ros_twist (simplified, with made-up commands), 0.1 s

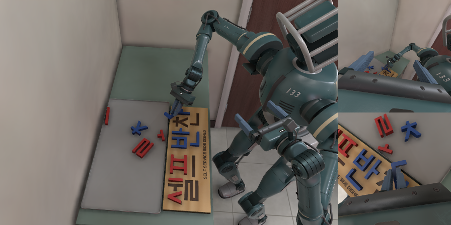R 406 -287 874, 55 22 -81, 36 -93 -1, 11. L 347 124 1291, 5 -100 -7, -100 -5 0, 110. Base. Camera 825 531 1946, -28 -59 -76, -91 41 2

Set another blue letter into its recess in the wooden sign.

right_twist: {linear: {x: -0.107, y: 0.055, z: 0.003}, angular: {x: 0.00, y: 0.00, z: 0.77}}
right_gripper: {position: 0.000}
left_twist: {linear: {x: 0.000, y: 0.000, z: 0.000}, angular: {x: 0.00, y: 0.00, z: 0.00}}
left_gripper: {position: 0.110}
cmd_vel: {linear: {x: 0.000, y: 0.000}, angular: {z: 0.00}}
